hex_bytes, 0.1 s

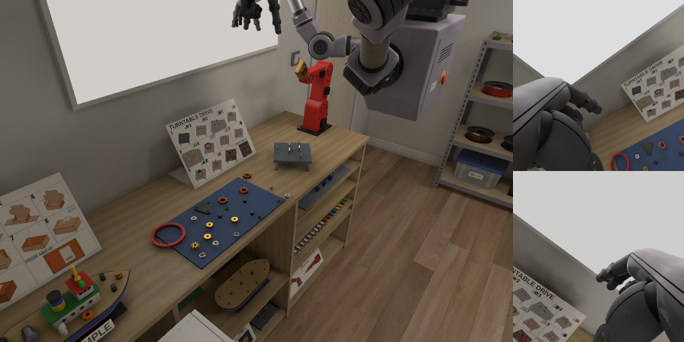R -38 247 1408, 0 100 0, -77 0 64, 96, tips 15 -12 123, 26 105 124, 5 106 125, -16 106 122, -40 102 103. L 10 176 981, 1 100 -2, 83 -2 -56, 67, tips 15 9 124, 26 -102 126, 5 -43 74, -11 -40 66, -27 -38 60. Base. Camera 891, 0 54 84, 100 0 0

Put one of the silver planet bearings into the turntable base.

8008008008008008000008008008008008008008008008008008008008008008007B47928CC7AE82B69C71C8017DF7FD7FC8277FF800800800800800800800800800800800800
